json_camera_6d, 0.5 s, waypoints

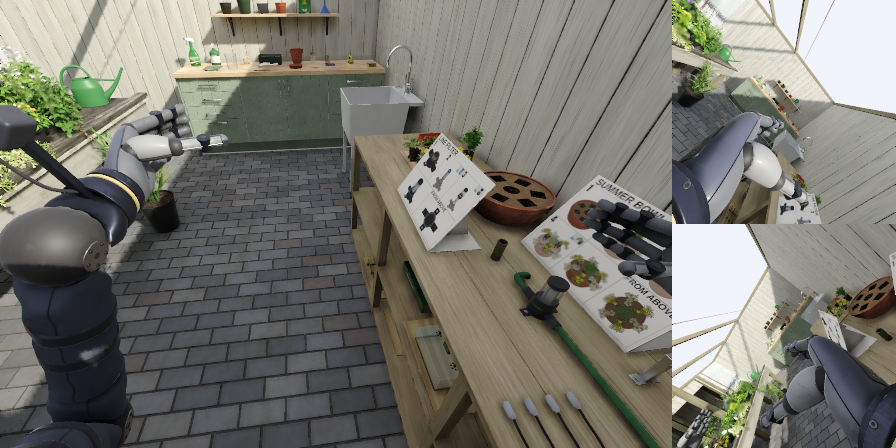R 343 14 349, -91 -32 26, 41 -59 70, 96, tips 15 -12 123, 21 106 124, 4 106 125, -13 107 122, -28 104 102. L -197 -138 406, 69 -49 53, 72 50 -48, 96, tips 15 12 123, 21 -106 124, 4 -106 125, -13 -107 122, -28 -104 102. Base. Head 6 38. Camera 693, 0 -79 -62
{"right": {"position": [0.343, 0.014, 0.349], "rotation": [0.072, -0.742, -0.667, 0.406, -0.589, 0.699], "gripper": 0.096, "thumb": [0.015, -0.012, 0.123], "index": [0.021, 0.106, 0.124], "middle": [0.004, 0.106, 0.125], "ring": [-0.013, 0.107, 0.122], "little": [-0.028, 0.104, 0.102]}, "left": {"position": [-0.197, -0.138, 0.406], "rotation": [0.028, -0.713, -0.701, 0.724, 0.498, -0.477], "gripper": 0.096, "thumb": [0.015, 0.012, 0.123], "index": [0.021, -0.106, 0.124], "middle": [0.004, -0.106, 0.125], "ring": [-0.013, -0.107, 0.122], "little": [-0.028, -0.104, 0.102]}, "base": [0.000, 0.000, 0.000], "head": [0.099, 0.664]}

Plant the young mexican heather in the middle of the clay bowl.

{"right": {"position": [0.345, 0.015, 0.349], "rotation": [0.072, -0.742, -0.667, 0.407, -0.588, 0.699], "gripper": 0.096, "thumb": [0.015, -0.012, 0.123], "index": [0.021, 0.106, 0.124], "middle": [0.004, 0.106, 0.125], "ring": [-0.013, 0.107, 0.122], "little": [-0.028, 0.104, 0.102]}, "left": {"position": [-0.195, -0.139, 0.407], "rotation": [0.029, -0.713, -0.701, 0.724, 0.498, -0.477], "gripper": 0.096, "thumb": [0.015, 0.012, 0.123], "index": [0.021, -0.106, 0.124], "middle": [0.004, -0.106, 0.125], "ring": [-0.013, -0.107, 0.122], "little": [-0.028, -0.104, 0.102]}, "base": [-0.052, -0.006, 0.217], "head": [0.099, 0.664]}
